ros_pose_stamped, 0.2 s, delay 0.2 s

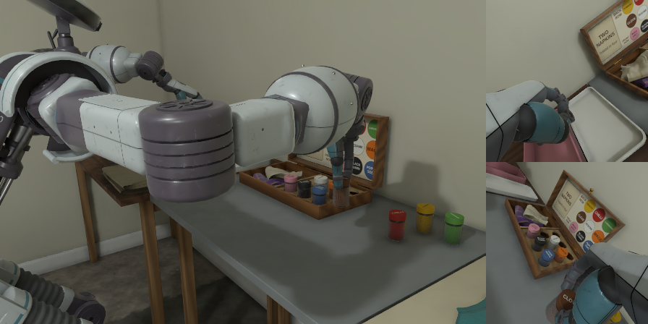R 627 -497 164, 1 1 -100, 82 57 1, 33, tips 21 30 153, 30 83 155, 6 85 155. L 646 277 207, 8 -1 -100, -98 17 -8, 0, tips 44 -96 117, 41 -136 150, 8 -50 80. Base. Camera -131 -1148 497, 56 78 -28, 81 -59 -4
right_pose: {position: {x: 0.6271, y: -0.4968, z: 0.1639}, orientation: {x: 0.465, y: 0.885, z: 0.005, w: 0.000}}
right_gripper: {position: 0.0333}
right_thumb: {thumb_x: 0.0213, thumb_y: 0.0303, thumb_z: 0.1529}
right_index: {index_x: 0.0304, index_y: 0.0831, index_z: 0.1547}
right_middle: {middle_x: 0.0057, middle_y: 0.0850, middle_z: 0.1546}
left_pose: {position: {x: 0.6458, y: 0.2770, z: 0.2066}, orientation: {x: -0.642, y: 0.766, z: -0.029, w: 0.025}}
left_gripper: {position: 0.0000}
left_thumb: {thumb_x: 0.0439, thumb_y: -0.0956, thumb_z: 0.1166}
left_index: {index_x: 0.0406, index_y: -0.1365, index_z: 0.1499}
left_middle: {middle_x: 0.0077, middle_y: -0.0499, middle_z: 0.0803}
base: {forward: 0.0000, left: 0.0000, turn_left: 0.000}

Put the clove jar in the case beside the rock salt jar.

right_pose: {position: {x: 0.6751, y: -0.4119, z: 0.1636}, orientation: {x: 0.444, y: 0.896, z: 0.008, w: 0.005}}
right_gripper: {position: 0.0181}
right_thumb: {thumb_x: 0.0223, thumb_y: 0.0463, thumb_z: 0.1489}
right_index: {index_x: 0.0299, index_y: 0.0731, index_z: 0.1523}
right_middle: {middle_x: 0.0055, middle_y: 0.0779, middle_z: 0.1526}
left_pose: {position: {x: 0.6459, y: 0.2771, z: 0.2065}, orientation: {x: -0.642, y: 0.766, z: -0.029, w: 0.025}}
left_thumb: {thumb_x: 0.0438, thumb_y: -0.0955, thumb_z: 0.1166}
left_index: {index_x: 0.0411, index_y: -0.1356, index_z: 0.1499}
left_middle: {middle_x: 0.0077, middle_y: -0.0499, middle_z: 0.0800}
base: {forward: 0.0001, left: 0.0000, turn_left: 0.000}
